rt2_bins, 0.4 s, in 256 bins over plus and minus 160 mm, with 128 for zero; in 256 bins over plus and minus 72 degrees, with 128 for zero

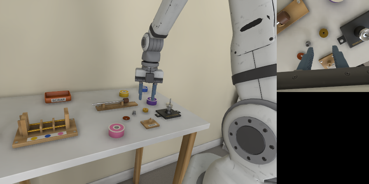R 411 -270 83, -1 0 -100, -85 -52 1, 42. Base. Camera 150 290 324, 45 -83 -34, -86 -50 9

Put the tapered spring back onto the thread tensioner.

0 153 150 100 128 128 138 158 128 128 128
